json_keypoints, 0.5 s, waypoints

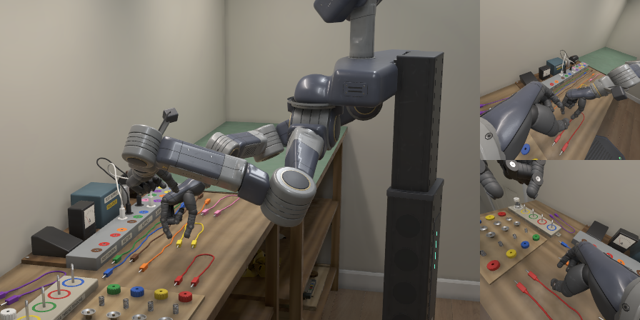R 382 332 99, -20 38 -91, 89 46 0, 15, tips 15 26 125, 15 68 126, 7 44 74, -10 40 66, -21 39 59. L 357 420 240, -24 -67 -70, -94 34 0, 13, tips 15 -27 125, 15 -67 125, 6 -43 74, -10 -40 66, -21 -39 59. Base. Camera -427 1780 681, 40 -89 -24, -91 -41 0
{"right": {"points": [405.9, 287.3, 207.3, 366.7, 324.3, 98.7, 397.4, 340.4, 98.7], "thumb": [14.6, 26.0, 124.6], "index": [14.9, 67.6, 125.9], "middle": [6.5, 43.7, 74.4], "ring": [-10.0, 40.2, 65.9], "little": [-21.5, 39.0, 59.5]}, "left": {"points": [385.4, 499.9, 325.0, 340.9, 425.4, 240.4, 372.4, 414.1, 240.5], "thumb": [15.2, -26.7, 124.7], "index": [15.4, -67.0, 125.0], "middle": [6.2, -43.3, 74.4], "ring": [-9.7, -40.4, 65.9], "little": [-21.4, -39.0, 59.4]}, "base": [0.0, 0.0, 0.000]}

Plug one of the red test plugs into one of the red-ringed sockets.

{"right": {"points": [362.1, 305.3, 139.5, 329.3, 376.0, 46.7, 362.7, 383.3, 46.7], "thumb": [14.8, 26.0, 124.6], "index": [14.8, 67.3, 125.9], "middle": [6.4, 43.1, 74.0], "ring": [-10.0, 40.3, 65.7], "little": [-21.3, 39.4, 59.6]}, "left": {"points": [385.4, 499.8, 325.0, 341.1, 425.3, 240.4, 372.3, 414.0, 240.5], "thumb": [15.8, -26.8, 124.3], "index": [15.3, -67.0, 125.0], "middle": [5.7, -42.9, 73.9], "ring": [-9.8, -40.6, 65.1], "little": [-21.6, -39.1, 59.5]}, "base": [0.0, -0.1, 0.000]}
